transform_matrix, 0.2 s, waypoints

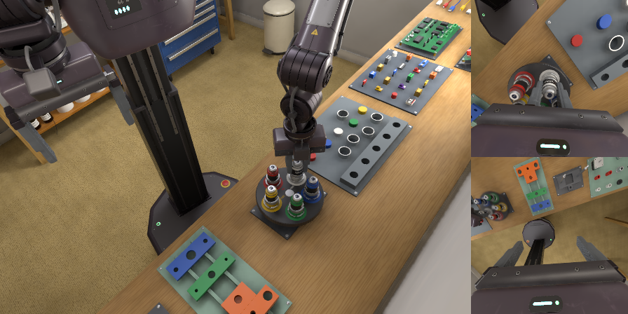R 394 -206 1258, 0 0 -100, 0 -100 0, 110. L 447 164 940, 0 0 -100, 53 85 0, 27. Base. Camera 813 -184 1581, -58 29 -76, 55 83 -10
right matrix: 1.000 -0.001 -0.001 0.394 -0.001 -1.000 0.001 -0.206 -0.001 -0.001 -1.000 1.258; gripper: 0.110
left matrix: -0.850 0.527 0.003 0.447 0.527 0.850 0.000 0.164 -0.003 0.002 -1.000 0.940; gripper: 0.027
base: 0.000 0.000 0.000

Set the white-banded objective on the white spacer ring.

right matrix: 1.000 -0.001 -0.002 0.394 -0.001 -1.000 0.000 -0.205 -0.002 0.000 -1.000 1.258
left matrix: -0.626 0.780 0.002 0.447 0.780 0.626 -0.001 0.164 -0.002 0.001 -1.000 0.939; gripper: 0.000
